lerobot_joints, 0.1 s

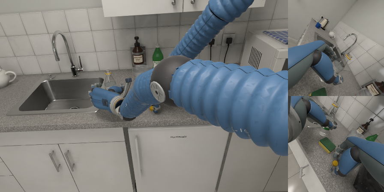R joints 109 -25 -6 73 -65 -12 104, 849 -96 27, 1 0 -100, 96 -29 1, 47, tips 26 38 198, 42 111 200, 11 111 200, -19 65 107. L joints 85 -10 5 42 2 35 74, 1053 17 118, 64 -72 -26, -74 -67 0, 94, tips 27 -14 199, 37 -134 200, 7 -135 200, -22 -136 194. Torso joints 438. Camera 252 498 648, 62 -56 -55, -70 -71 -6
{"right_j1.pos": 108.7, "right_j2.pos": -24.6, "right_j3.pos": -6.2, "right_j4.pos": 72.8, "right_j5.pos": -65.1, "right_j6.pos": -11.9, "right_j7.pos": 104.1, "right_grip.pos": 31, "right_thumb_x.pos": 25.8, "right_thumb_y.pos": 38.3, "right_thumb_z.pos": 198.2, "right_index_x.pos": 42.1, "right_index_y.pos": 111.3, "right_index_z.pos": 199.7, "right_middle_x.pos": 10.8, "right_middle_y.pos": 110.9, "right_middle_z.pos": 199.9, "right_ring_x.pos": -18.6, "right_ring_y.pos": 64.8, "right_ring_z.pos": 106.6, "left_j1.pos": 85.0, "left_j2.pos": -10.3, "left_j3.pos": 5.1, "left_j4.pos": 41.9, "left_j5.pos": 1.6, "left_j6.pos": 35.4, "left_j7.pos": 73.5, "left_grip.pos": 61, "left_thumb_x.pos": 26.9, "left_thumb_y.pos": -14.4, "left_thumb_z.pos": 198.5, "left_index_x.pos": 37.3, "left_index_y.pos": -134.4, "left_index_z.pos": 199.9, "left_middle_x.pos": 7.3, "left_middle_y.pos": -134.8, "left_middle_z.pos": 199.6, "left_ring_x.pos": -21.8, "left_ring_y.pos": -135.7, "left_ring_z.pos": 193.6, "t1.pos": 438.2}

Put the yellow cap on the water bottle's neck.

{"right_j1.pos": 108.4, "right_j2.pos": -25.3, "right_j3.pos": -7.2, "right_j4.pos": 72.8, "right_j5.pos": -65.1, "right_j6.pos": -11.4, "right_j7.pos": 105.1, "right_grip.pos": 24, "right_thumb_x.pos": 26.9, "right_thumb_y.pos": 44.1, "right_thumb_z.pos": 198.2, "right_index_x.pos": 42.1, "right_index_y.pos": 106.3, "right_index_z.pos": 199.8, "right_middle_x.pos": 10.8, "right_middle_y.pos": 104.9, "right_middle_z.pos": 199.9, "right_ring_x.pos": -18.6, "right_ring_y.pos": 64.9, "right_ring_z.pos": 106.2, "left_j1.pos": 84.9, "left_j2.pos": -10.3, "left_j3.pos": 5.1, "left_j4.pos": 41.7, "left_j5.pos": 1.6, "left_j6.pos": 35.4, "left_j7.pos": 73.5, "left_grip.pos": 56, "left_thumb_x.pos": 26.8, "left_thumb_y.pos": -16.6, "left_thumb_z.pos": 198.5, "left_index_x.pos": 36.9, "left_index_y.pos": -128.7, "left_index_z.pos": 199.9, "left_middle_x.pos": 7.3, "left_middle_y.pos": -129.6, "left_middle_z.pos": 199.6, "left_ring_x.pos": -21.8, "left_ring_y.pos": -130.7, "left_ring_z.pos": 193.6, "t1.pos": 438.1}
